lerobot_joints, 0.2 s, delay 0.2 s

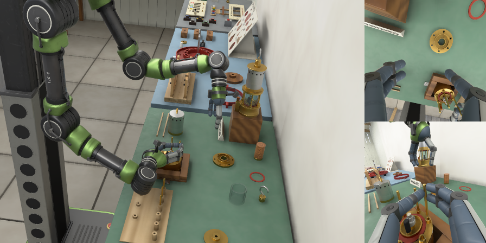R joints 14 -7 78 86 -102 -19, 475 -83 979, 67 75 0, 75 -67 0, 1, tips 0 -9 145, 12 9 146, -12 8 147. L joints -8 23 86 38 -93 116, 609 79 1022, 0 0 -100, 19 -98 0, 74, tips 0 46 145, 12 -45 147, -12 -45 146. Torso joints 759. Base. Camera 532 -1344 1901, -3 84 -54, 99 9 8
{"right_j1.pos": 14.3, "right_j2.pos": -6.6, "right_j3.pos": 78.0, "right_j4.pos": 85.9, "right_j5.pos": -102.0, "right_j6.pos": -19.5, "right_grip.pos": 1, "right_thumb_x.pos": 0.0, "right_thumb_y.pos": -9.1, "right_thumb_z.pos": 144.8, "right_index_x.pos": 11.5, "right_index_y.pos": 8.8, "right_index_z.pos": 146.3, "right_middle_x.pos": -11.5, "right_middle_y.pos": 8.4, "right_middle_z.pos": 146.9, "left_j1.pos": -7.9, "left_j2.pos": 23.0, "left_j3.pos": 85.9, "left_j4.pos": 37.6, "left_j5.pos": -92.7, "left_j6.pos": 116.4, "left_grip.pos": 59, "left_thumb_x.pos": 0.0, "left_thumb_y.pos": 46.3, "left_thumb_z.pos": 145.5, "left_index_x.pos": 11.5, "left_index_y.pos": -45.1, "left_index_z.pos": 146.7, "left_middle_x.pos": -11.5, "left_middle_y.pos": -44.9, "left_middle_z.pos": 146.2, "t1.pos": 758.9, "forward.pos": 0.0, "left.pos": 0.0, "turn_left.pos": 0.0}

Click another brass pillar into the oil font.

{"right_j1.pos": 14.6, "right_j2.pos": -6.7, "right_j3.pos": 77.5, "right_j4.pos": 85.4, "right_j5.pos": -101.5, "right_j6.pos": -20.0, "right_grip.pos": 0, "right_thumb_x.pos": 0.0, "right_thumb_y.pos": 2.0, "right_thumb_z.pos": 139.9, "right_index_x.pos": 11.5, "right_index_y.pos": 0.0, "right_index_z.pos": 142.6, "right_middle_x.pos": -11.5, "right_middle_y.pos": -1.6, "right_middle_z.pos": 142.3, "left_j1.pos": -7.9, "left_j2.pos": 23.1, "left_j3.pos": 85.9, "left_j4.pos": 37.6, "left_j5.pos": -92.7, "left_j6.pos": 116.4, "left_grip.pos": 59, "left_thumb_x.pos": 0.0, "left_thumb_y.pos": 46.8, "left_thumb_z.pos": 145.4, "left_index_x.pos": 11.5, "left_index_y.pos": -45.2, "left_index_z.pos": 146.2, "left_middle_x.pos": -11.5, "left_middle_y.pos": -45.3, "left_middle_z.pos": 146.2, "t1.pos": 758.9, "forward.pos": 0.0, "left.pos": 0.0, "turn_left.pos": 0.0}
